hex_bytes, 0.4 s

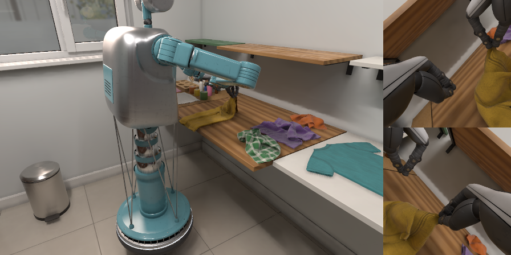R 233 405 1335, 29 91 31, 62 -42 66, 0, tips 15 38 124, 21 50 125, 5 48 125. L 160 404 1466, 41 91 9, -88 42 -20, 0, tips 12 -43 122, 22 -48 125, 3 -51 125. Base. Camera 1328, -1 41 91, 100 2 0

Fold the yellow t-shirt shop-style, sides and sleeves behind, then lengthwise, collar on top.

7D185A88C8707F47FAFFF80080080080080080080080080079B7958537908047FEA307F894E81180F70580B7FD70A80A800800800
